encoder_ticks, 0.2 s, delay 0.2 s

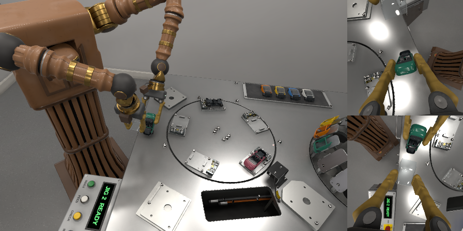R joints 112 -13 51 56 -33 -67 -78, 501 106 133, -12 16 -98, 81 59 0, 35. L joints 130 44 17 123 -145 -4 64, 442 201 65, 36 -50 -79, -81 -59 0, 42. Torso joints 420. Camera 1003 -131 726, -55 45 -70, 60 80 3
3322,1901,2624,2681,1668,1286,1161,35,3530,2546,2236,3453,393,2003,2774,42,420

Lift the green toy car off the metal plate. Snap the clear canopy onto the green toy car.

3321,1900,2624,2680,1668,1285,1160,29,3525,2551,2235,3452,390,2003,2771,39,420
